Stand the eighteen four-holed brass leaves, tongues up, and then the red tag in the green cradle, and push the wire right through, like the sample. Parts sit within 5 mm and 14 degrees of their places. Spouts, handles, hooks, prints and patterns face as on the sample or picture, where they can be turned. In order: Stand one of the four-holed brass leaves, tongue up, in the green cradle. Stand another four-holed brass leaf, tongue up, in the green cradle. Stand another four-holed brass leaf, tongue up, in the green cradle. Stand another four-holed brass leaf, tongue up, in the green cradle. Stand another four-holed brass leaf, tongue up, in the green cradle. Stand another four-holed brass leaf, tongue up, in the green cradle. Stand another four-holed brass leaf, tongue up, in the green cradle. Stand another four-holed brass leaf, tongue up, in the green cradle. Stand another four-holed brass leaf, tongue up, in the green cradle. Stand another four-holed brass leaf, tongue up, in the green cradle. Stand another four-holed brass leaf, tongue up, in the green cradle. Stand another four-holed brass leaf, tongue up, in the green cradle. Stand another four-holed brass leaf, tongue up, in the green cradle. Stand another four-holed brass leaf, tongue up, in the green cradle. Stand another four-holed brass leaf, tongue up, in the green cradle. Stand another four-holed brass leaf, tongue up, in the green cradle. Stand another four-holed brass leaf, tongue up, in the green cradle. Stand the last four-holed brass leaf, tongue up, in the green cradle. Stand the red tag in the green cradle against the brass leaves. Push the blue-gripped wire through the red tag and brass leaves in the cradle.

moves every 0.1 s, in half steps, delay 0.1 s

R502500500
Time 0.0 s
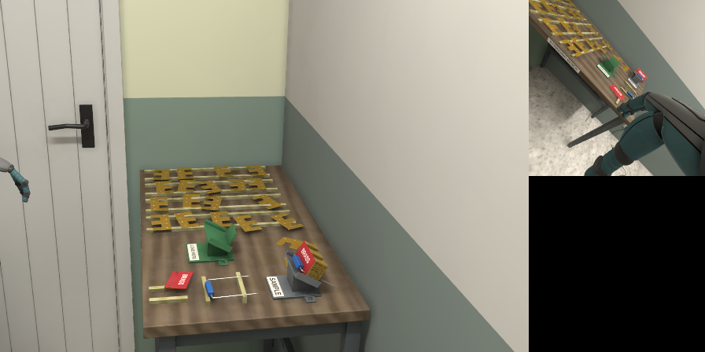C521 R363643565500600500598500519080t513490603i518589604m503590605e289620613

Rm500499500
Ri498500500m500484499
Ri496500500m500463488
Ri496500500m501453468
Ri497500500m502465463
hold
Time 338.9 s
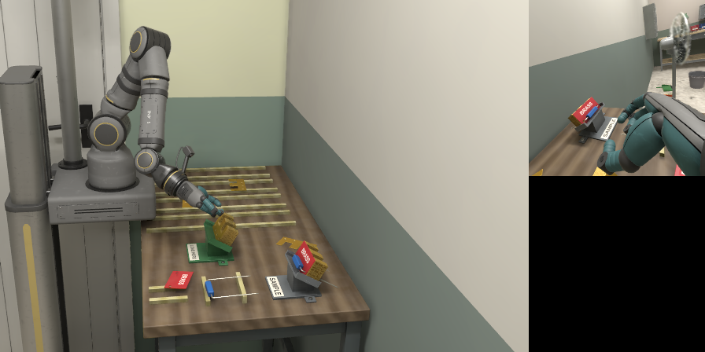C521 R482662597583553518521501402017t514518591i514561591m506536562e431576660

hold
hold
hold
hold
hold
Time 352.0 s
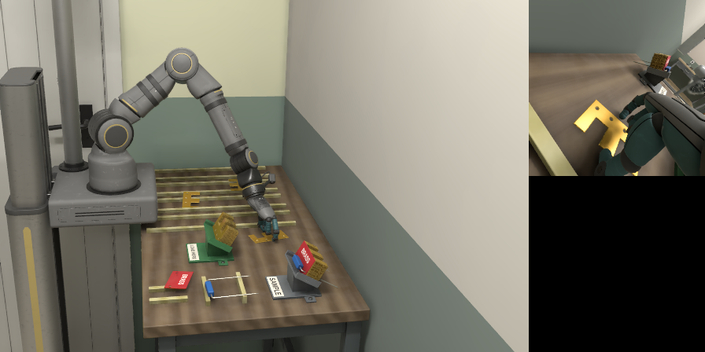C521 R511699640510599503541498409035t513507593i513572594m506537553e448592682

hold
R500502500500500500500t500497501
R500492500
R500476500
R500452500t500499501
R500434500t500501500m500499504
R500424500t500502500m500499506
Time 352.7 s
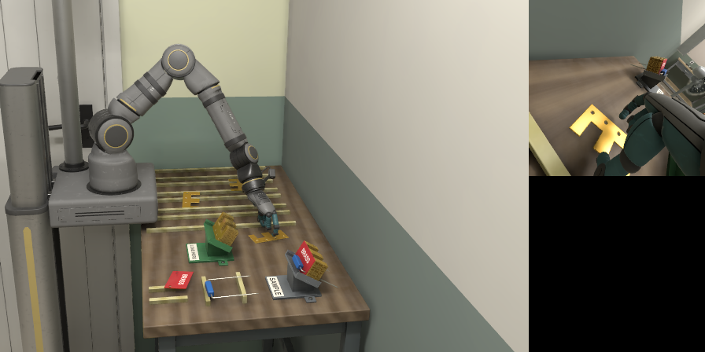C521 R511694640510599503541498409037t513505594i513572594m506537553e446589680

R500424498m500499506
R500436498m500500505
R502452500m500500504
R500472500
hold
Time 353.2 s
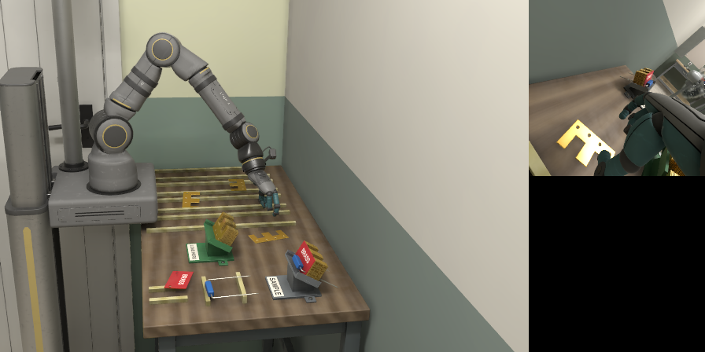C521 R511680640511599503541498409035t513507594i513572594m506536561e437580674

hold
hold
R502500498 B499501500
B491504500
B477509500
B463515500
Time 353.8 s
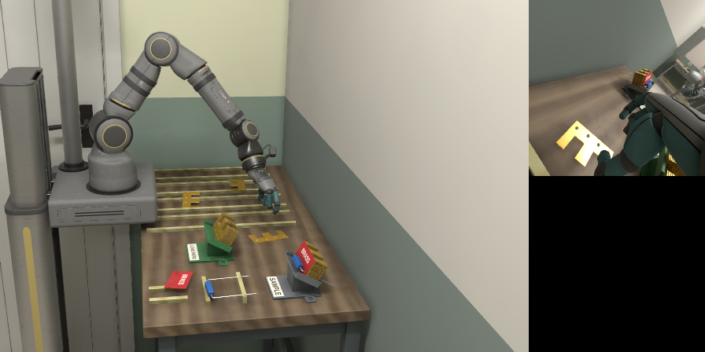C521 R510679641510599503541498409035t513507594i513572594m506536562e435579673

B456519500
B456519500
B464515500
B479509500
hold
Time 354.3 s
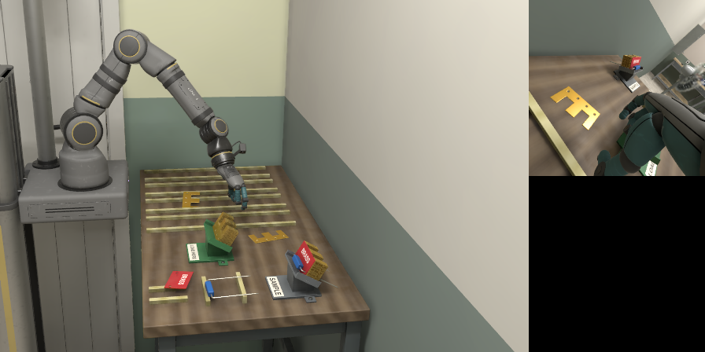C521 R488679645511599503541498409035t513507594i513572594m506536562e414579678

hold
hold
hold
hold
hold
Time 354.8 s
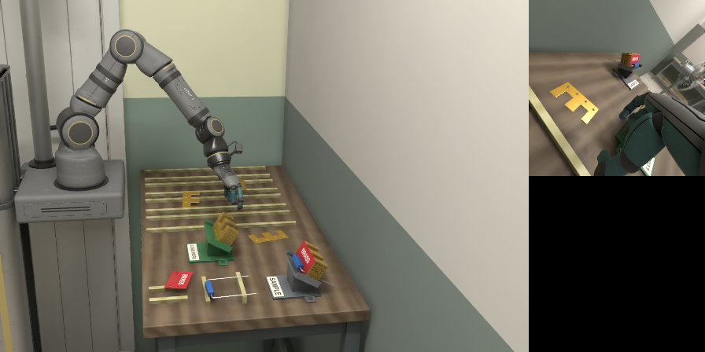C521 R487679646510599503541498409035t513507594i513572594m506536562e412579678

hold
R502500498500498500500t500505497i500495497
R504502499500494500500t501510497i501489498
R509504498498482502500t500507499i500498499
R515508497495470503500t500503499i500496499m500500499
R525512495493452503500i500497499m500501500
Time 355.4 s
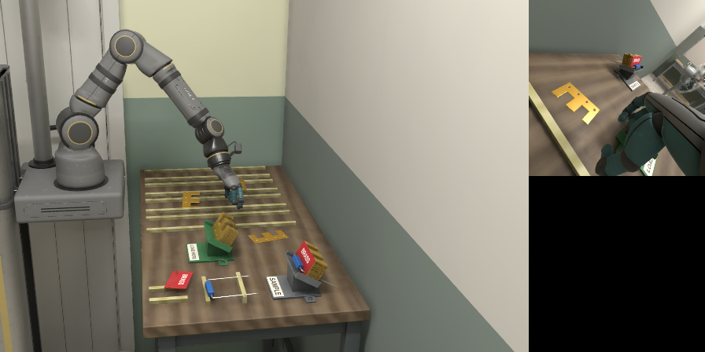C521 R487679646510599503545498411024t513514591i513565592m506536562e413579678

R536516493493436505500t501503499i501495499
R543520490493424505500
R547522491493416505500
R547526491493414505500t500499500i500499500
R549526491493412505500t499501499i500497499m500500499
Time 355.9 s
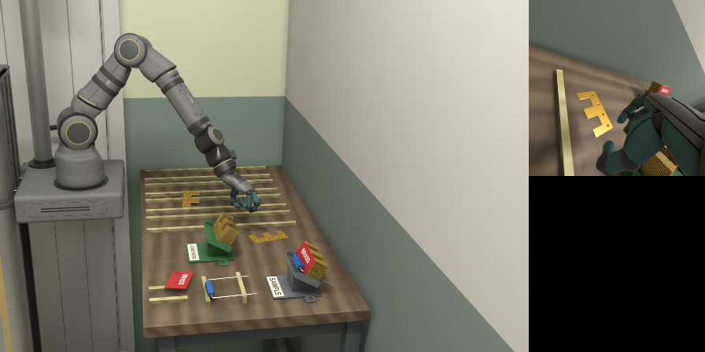C521 R494683644505600501581496442019t514517591i514561591m506537562e417582676

R549530489493412505500t500501500i500500501m500499500
R547534489495412505500t500501500i500498500
R545540490495414505500i500501500
R540544491497422506500i500501500
R534538494497436504500
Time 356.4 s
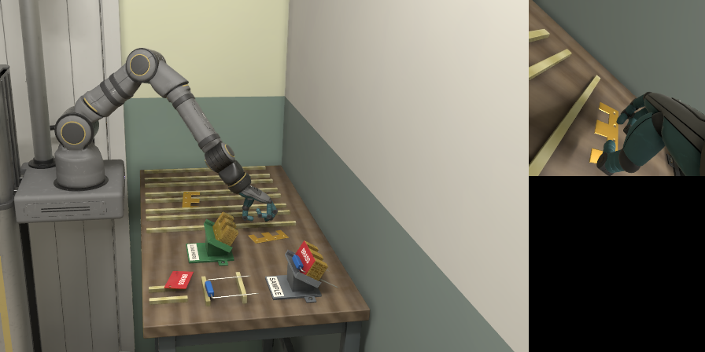C521 R505690642501600498600499505017t514518590i514559591m506536562e427591666

R525530495500452502500
R517518497500468502500
R509510498500482500500
hold
hold
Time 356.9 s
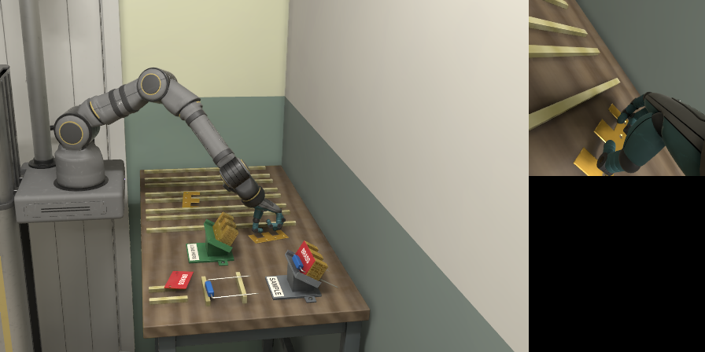C521 R510697641500600497591502540018t514518590i514560591m506536562e434602661

hold
R500502500
R500506500
R500512500
R500516500
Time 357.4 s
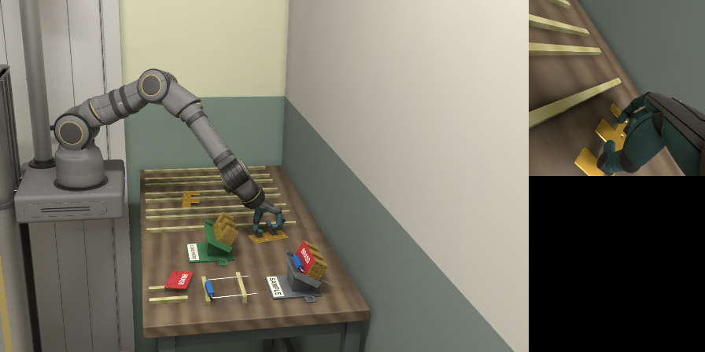C521 R510697641500600497591501541018t514518590i514560591m506536562e434602661

R500516500
R500512500
R500506500502500500500
hold
hold
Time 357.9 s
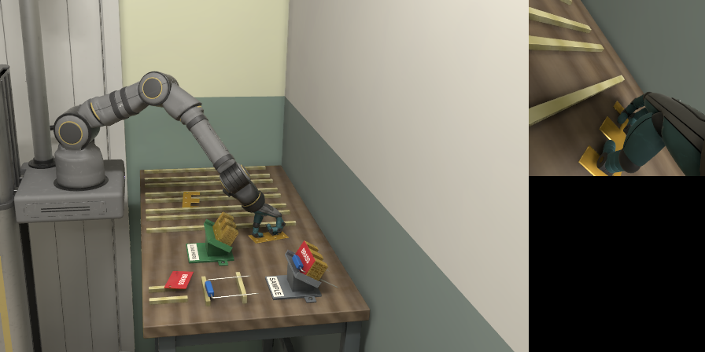C521 R510700641500600497591501541018t514518590i514560591m506536562e435604660

hold
Rt501503500i500498501
Rt501505500i500496501
hold
Rt500503500i500496500
Rt500502500i500495500
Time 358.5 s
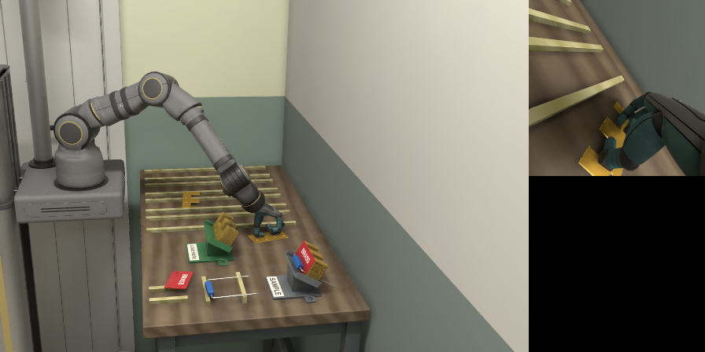C521 R510700641500600498591501541012t514522590i514557591m506536562e435604660

Rt500502500
Rt500502500i500496501
Rt500500499i500499500
Rt500503498i500497498m500500498
Rt500505497i501495497m500500497
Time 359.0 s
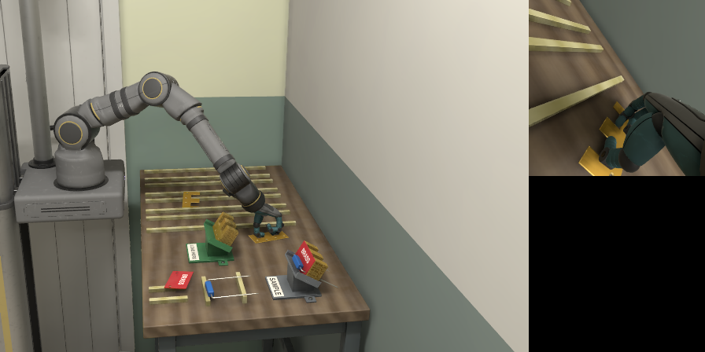C521 R510700641500600498591501541010t514522591i515554591m506536562e435604660

hold
Rt501506498i501494498m500500497
Rm500500497
hold
Rm500500497
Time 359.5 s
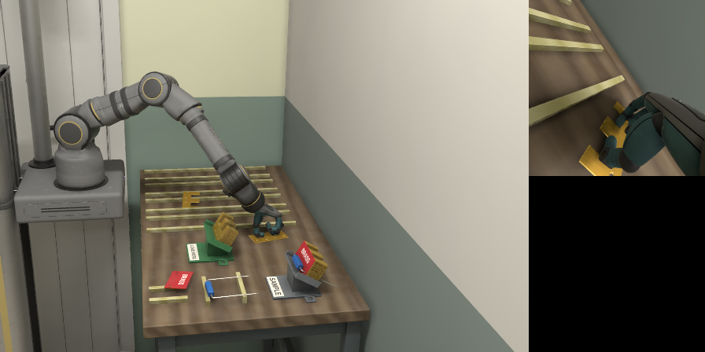C521 R510700641500600498591501541009t515523590i515554591m506536557e435604660

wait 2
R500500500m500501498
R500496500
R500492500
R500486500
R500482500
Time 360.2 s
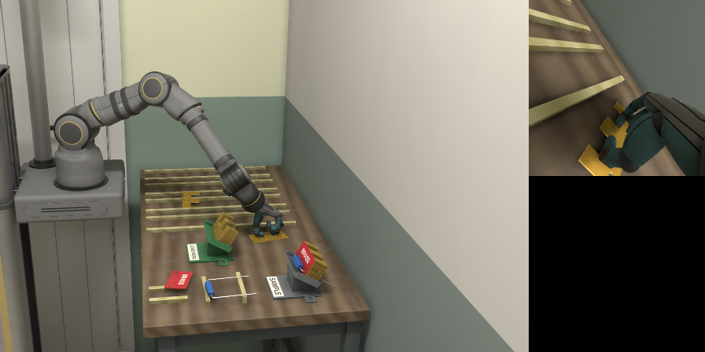C521 R510700641500600498591501541010t515523591i515554591m506537553e435603660

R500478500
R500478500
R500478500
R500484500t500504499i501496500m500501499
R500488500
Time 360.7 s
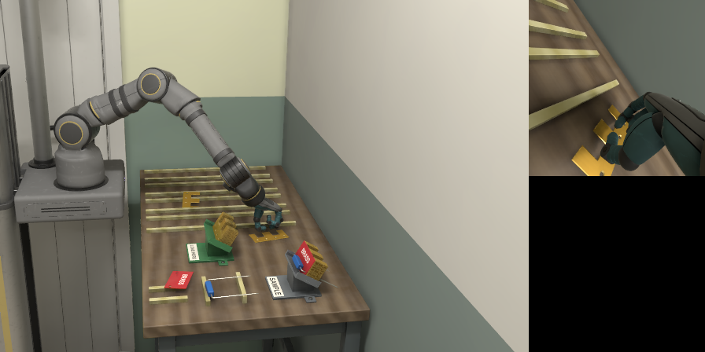C521 R510695641500600498591501541002t515528589i516549589m506537553e434601661

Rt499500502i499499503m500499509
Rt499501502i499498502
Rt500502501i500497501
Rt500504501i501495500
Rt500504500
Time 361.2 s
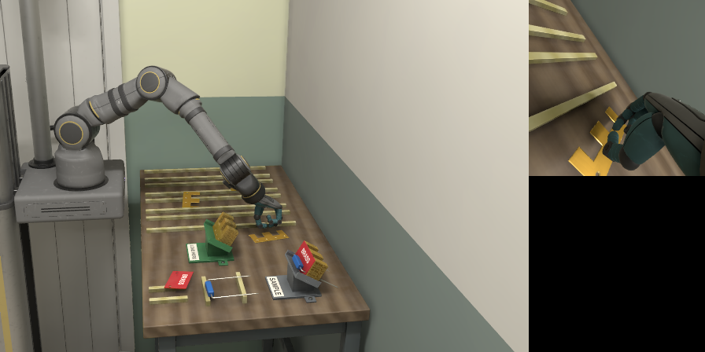C521 R510694641500600498591501541000t515530590i516546592m506536561e433600661

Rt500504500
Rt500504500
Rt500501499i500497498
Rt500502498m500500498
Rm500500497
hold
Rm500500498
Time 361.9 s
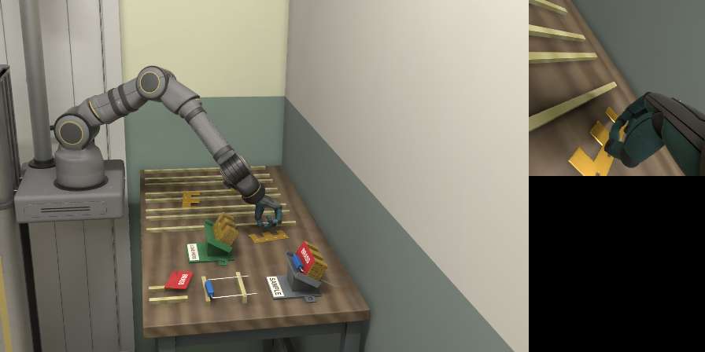C521 R510694641500600498591501541000t514534590i516543592m506537560e433600661

Rm500500498
hold
Rt500497500i500503500m499500500
Rt500490501i499512500m499500502
Rt500487501i498517500m500501503
Rt499487501i498514500m500501503
Rm500500503
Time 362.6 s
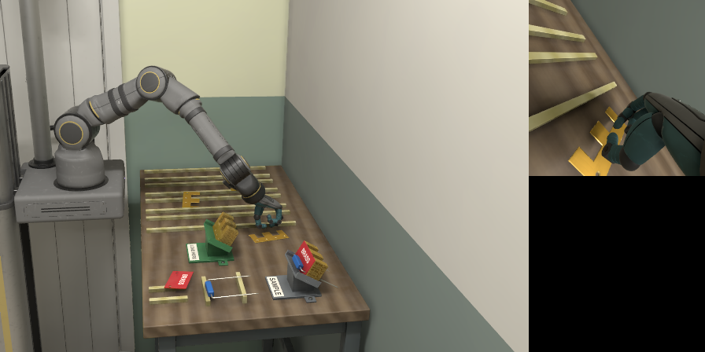C521 R510694641500600498591501541006t514526591i515553592m505537560e433600661

Rt500497499
Rt500499499
R500500500
R500504500
R500508500500502500500
R500514502500504500500
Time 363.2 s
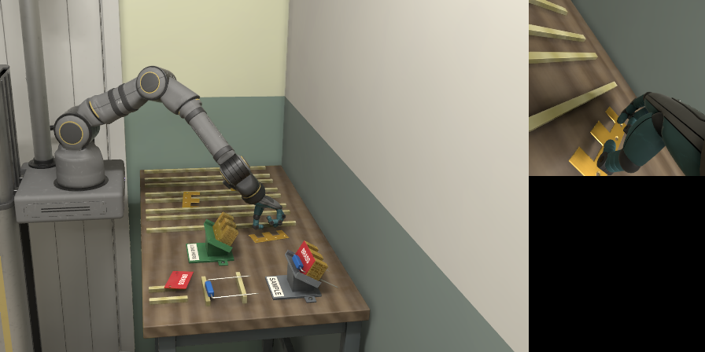C521 R510694641500600498591501541018t514518590i514560591m505537562e434600661

R500520502
R500524502498504500500
R500524500
R500518500
R500514500500502500500
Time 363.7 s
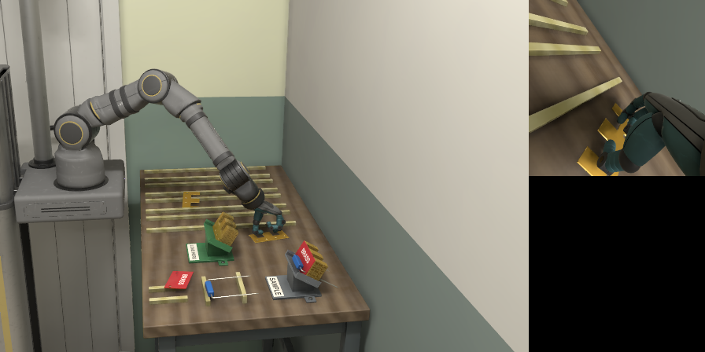C521 R510699642500600497592501538018t514518590i514560591m505537562e435602661

hold
hold
hold
Rt500503500i500497500
R500502500t501505500i501496500
hold
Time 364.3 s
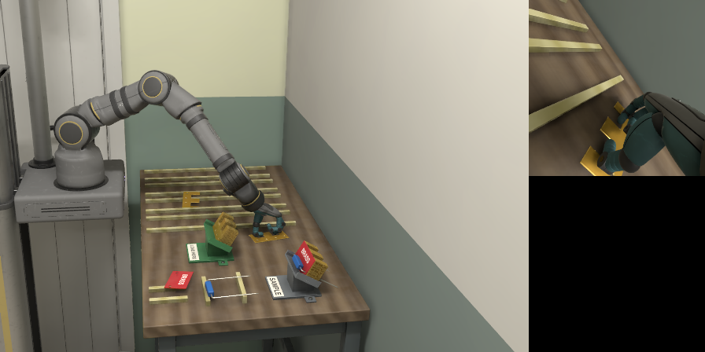C521 R510700642500600497593501538016t514519590i514559591m505537562e435603661

Ri500496501
Rt500502500i500496501
Ri500496501
Rt499500500i500500501
Rt500500499i500499499m500500499
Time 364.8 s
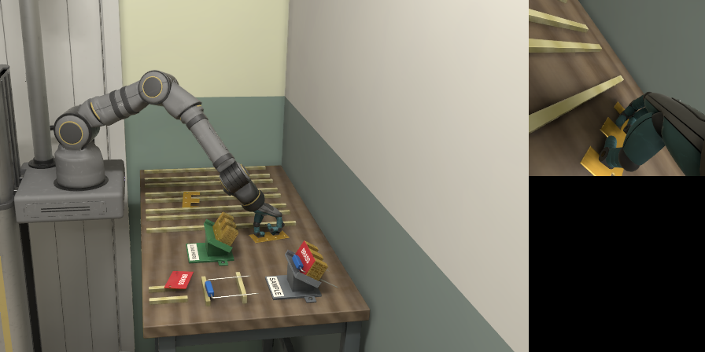C521 R510700642500600497593501538010t514523591i515554591m505537562e435603661

Rt500503498i500496498m500500497
Rt501506498i501493498
Rm500500497
Rm500500497
hold
Rm500500497
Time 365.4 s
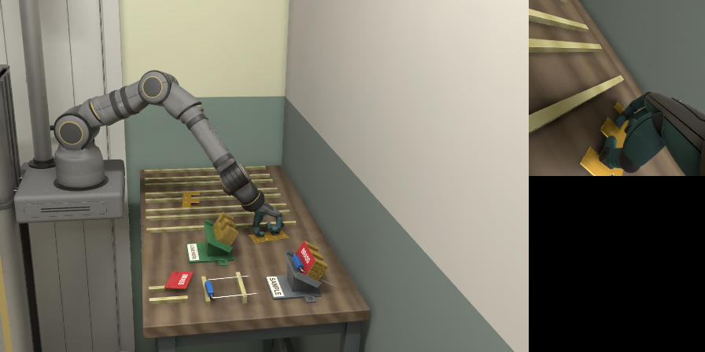C521 R510700642500600497593501538010t515523591i515554591m505537558e435603661

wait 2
R500500498m500500498
R500496498
R500492498
R500488500t500506497m500501498
R500482500
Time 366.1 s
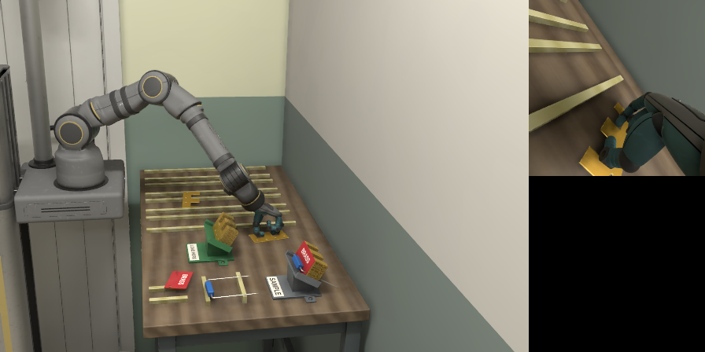C521 R510699641500600497593501538010t515523591i515554592m505537554e435603661

R500478500
R500476500
R500478500
R500482500
R500488500
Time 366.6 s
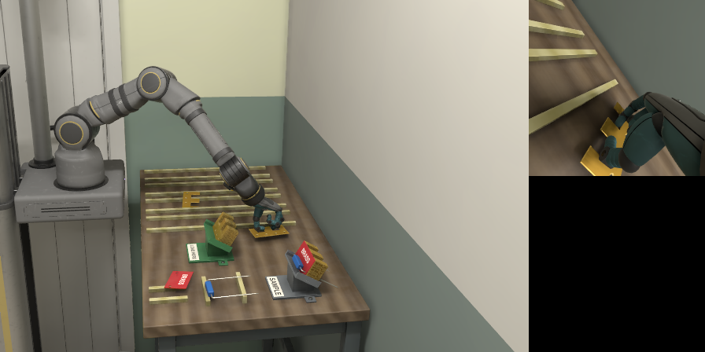C521 R510695642500600497593501538010t515523591i515554592m505538552e434600662

R500492500
hold
hold
hold
R500496498
R500494498500502498500
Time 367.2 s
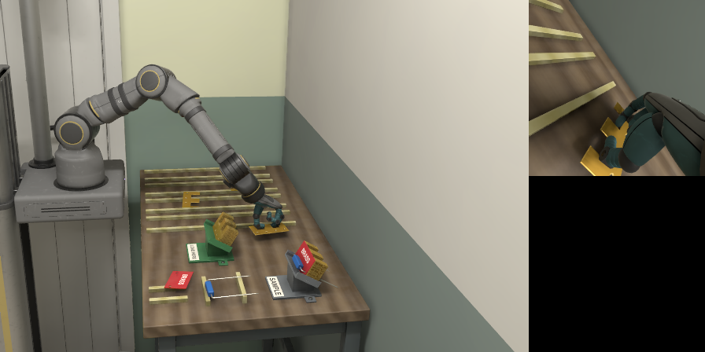C521 R510694642500600497593501538010t515523591i515554592m505538552e433600662

R499486494501508496500
R496478491502516492500
R495464485505524487500
R494454480505532483500
R490446478508536481500
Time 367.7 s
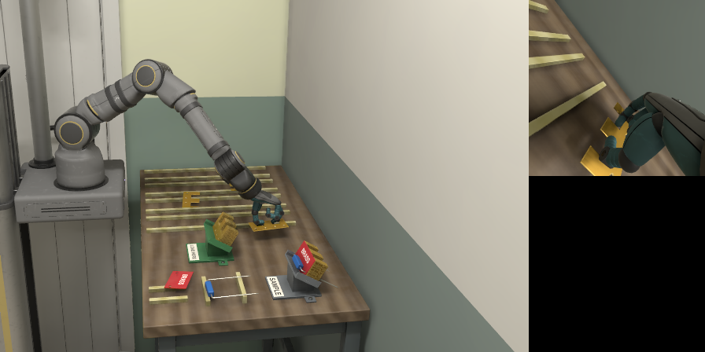C521 R510689640506600499596495528010t515523591i515554592m505538552e431596662

R488446477508536481500
R486446477510536481500
R486448477510534481500
R486450477512534482500
R486454477512534482500
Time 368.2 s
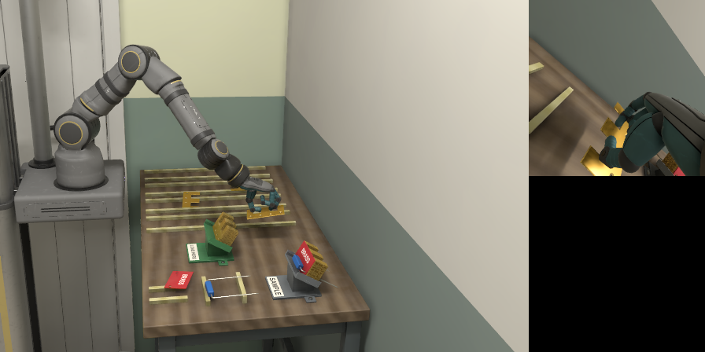C521 R508677635520598502598480500010t515523591i515554592m505538552e422586661

R486460479513532484500
R486464479513532484500
R484468479514532482500
R482472478516532483500
R480476478518534483500
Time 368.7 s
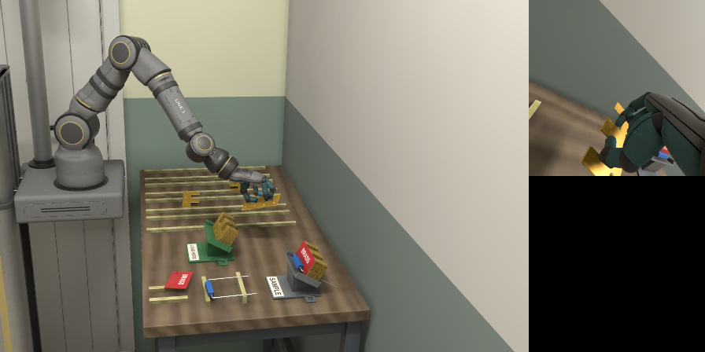C521 R505669630534594505591468473010t515523591i515554592m505538552e416581663

R478478477518534483500
R476480477520534481500
R476480477522534480500
R474482477524534480500
R474482479524534482500
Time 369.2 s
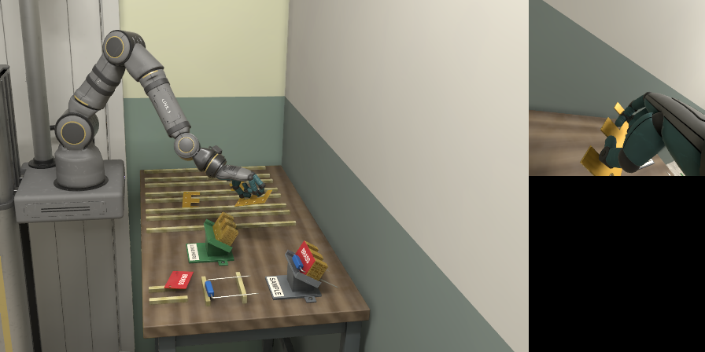C521 R500664625549587508575463446010t515523591i515554592m505538552e412578666

R472484478526534483500
R471486480526534483500
R471490480528532483500t499506498i501493497
R471492482528532483500
R469496482530530483500
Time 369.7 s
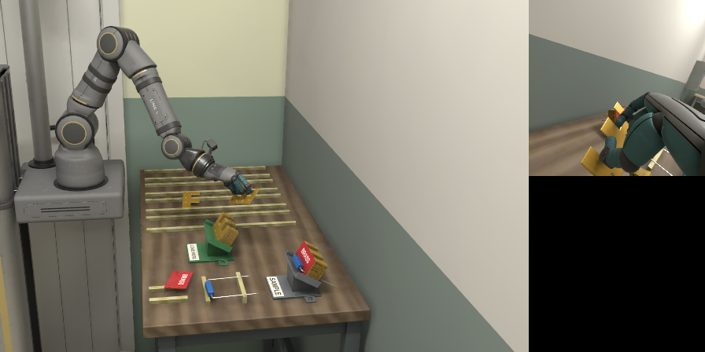C521 R494661621562577511553468422010t514523591i515554592m505538552e408576666

R468502484530530483500
R468512484532528484500
R470520486532528482500
R470530486532526484500
R472536488531524486500
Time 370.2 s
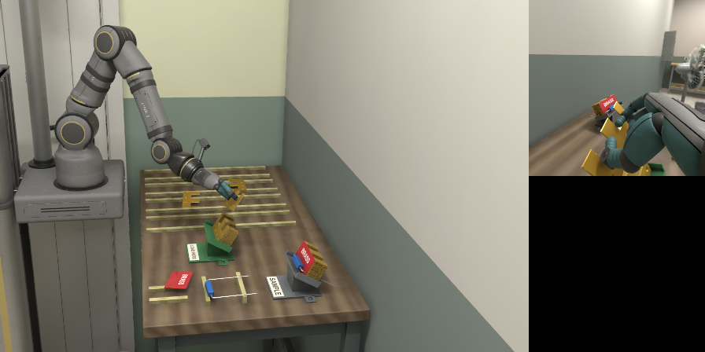C521 R487662617575565512530483406010t513523591i515554592m505538552e407575665

R475538491527518489500
R481532492522514490500
R489522496514510492500
R494512497
hold
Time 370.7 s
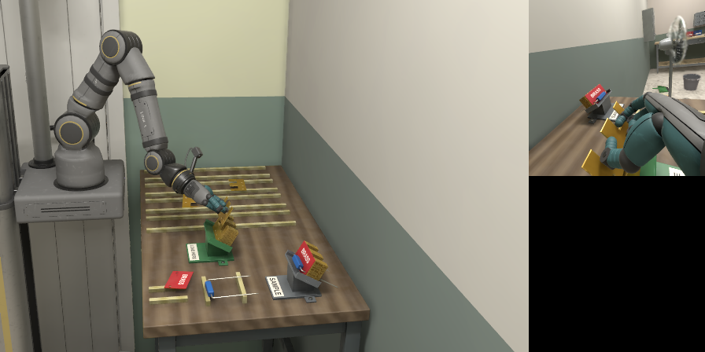C521 R483669616582556513517498402010t513523591i515554592m505538552e411577663

R500502500502500500500
hold
hold
hold
R498504500502502502500
R496510499505502505500
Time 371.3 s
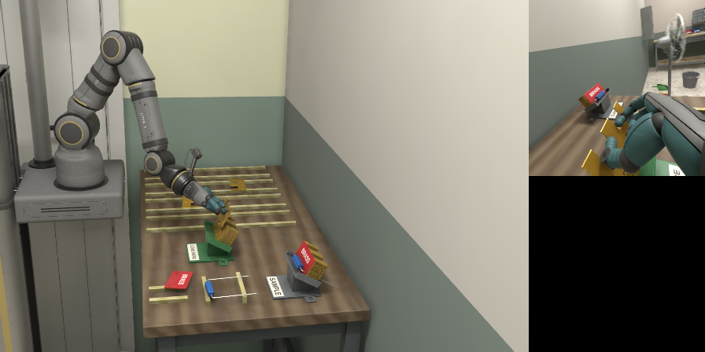C521 R483669616582556513517499401010t513523591i515554592m505538552e411578662

R494522499507502505500
R493530497507502505500
R491538496505502505500
R491538496506502503500
R490532498
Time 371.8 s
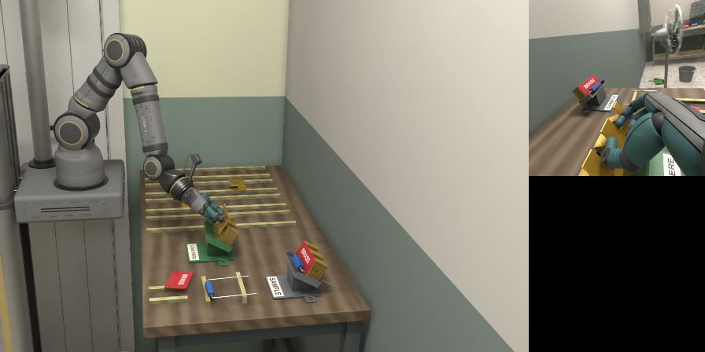C521 R481675615580558515515504401010t513523591i515554592m505538552e414579661

R492524498
R494514499
R498508500t501505498i501495498
Rt500502499i500498499
Rt500499500i500501500
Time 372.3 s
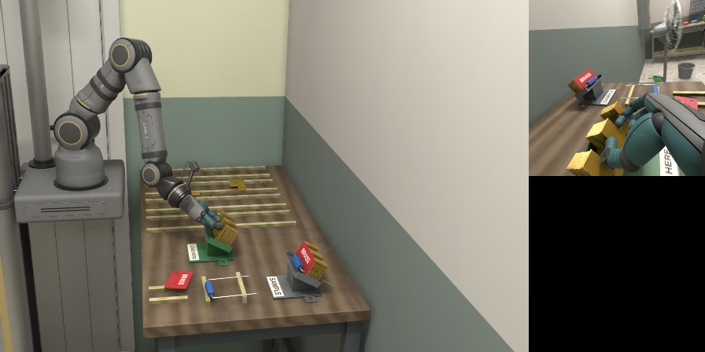C521 R480679615580558515515505401010t513523591i515554592m505538552e417582660

Rt500498500
Rt500497500i500502500
Rt500495500i499507500m500499504
Rt500497500m500500505
Rm500500505
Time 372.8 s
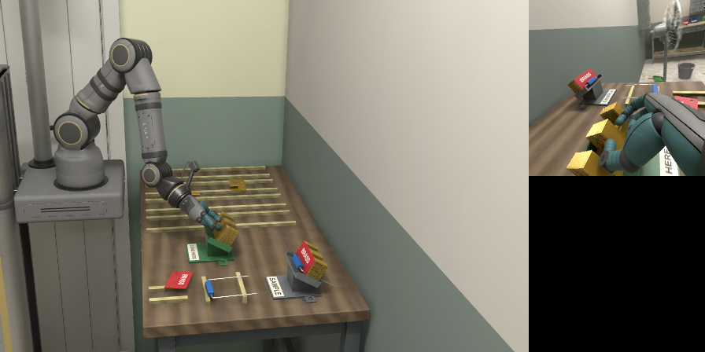C521 R480679615580558515515505401016t513519591i514558592m505537555e417582660

Rm500500505
Rm500500504
Rm500499504
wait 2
R494494499t500495499i500505499
R488488498t499490501i499510501
